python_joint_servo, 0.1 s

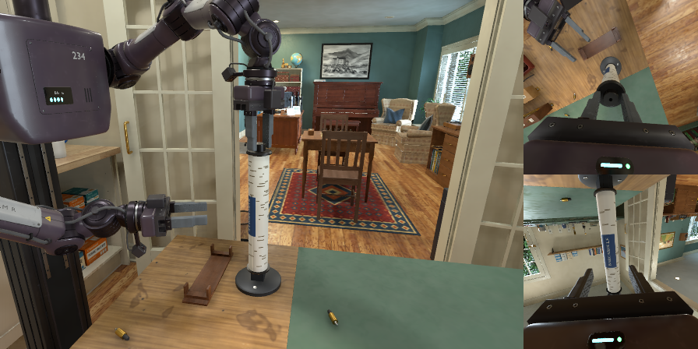R joints 52 38 -118 104 64 -18 47, 500 -11 197, 85 52 -1, -52 85 0, 65. L joints 117 -3 -128 51 -77 45 118, 613 56 353, 0 0 -100, 37 93 0, 37. Torso joints 860. Base. Camera 842 -543 473, -34 90 -29, 94 35 1
right.servo_j([0.900, 0.667, -2.057, 1.813, 1.113, -0.322, 0.826])
right.gripper.move(0.065)
left.servo_j([2.045, -0.044, -2.233, 0.893, -1.352, 0.786, 2.055])
left.gripper.move(0.037)
torso.move(0.860)
base.move(0.000, 0.000, 0.000)

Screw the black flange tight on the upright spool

left.servo_j([2.044, -0.044, -2.235, 0.891, -1.353, 0.787, 2.053])
left.gripper.move(0.022)
